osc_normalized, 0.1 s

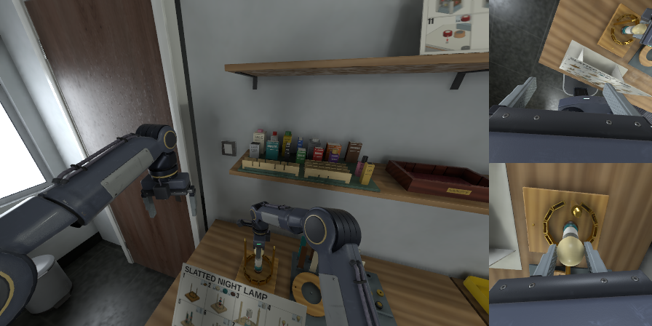R 574 -96 925, 0 0 -100, 98 -19 0, 43. L 457 186 1260, 0 0 -100, 0 -100 0, 110. Base. Camera 66 -4 1592, 91 -5 -41, -5 -100 0

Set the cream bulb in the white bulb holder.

[0.000, 0.000, 0.000, -0.002, -0.001, -0.327, 0.39, 0.000, 0.000, 0.000, 0.000, 0.000, 0.000, -1.00, 0.000, 0.000, 0.000]
